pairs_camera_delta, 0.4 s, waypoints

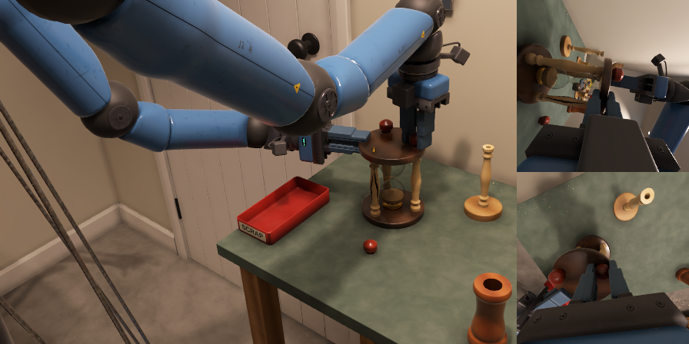R 279 -60 1088, 12 84 52, 60 36 -72, 24. L 194 -55 1142, 89 14 -43, -12 -85 -52, 13. Base. Camera 718, -12 -84 -52

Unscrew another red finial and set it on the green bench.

R: position x=+0 y=-2 z=-1 rotation rx=+0.9 ry=+5.7 rz=+3.5 grip=+15 | L: position x=+0 y=+0 z=+0 rotation rx=-0.2 ry=-0.1 rz=+0.0 grip=-13 | base forward=+0 left=+0 turn_left=+0.0
